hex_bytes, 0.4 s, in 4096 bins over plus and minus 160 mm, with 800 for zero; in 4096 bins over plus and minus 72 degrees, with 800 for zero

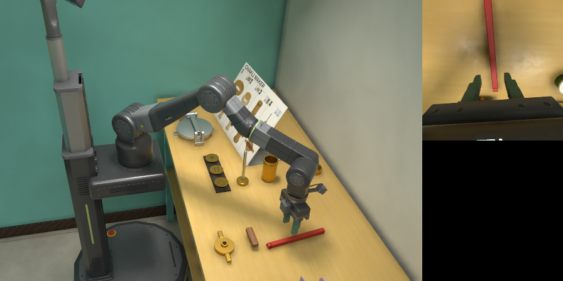R 304 1069 1015, 0 100 0, 35 0 -94, 44. Base. Camera 1153, 2 58 81, 100 -4 0

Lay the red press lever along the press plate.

80680D8638077FB805989800800800
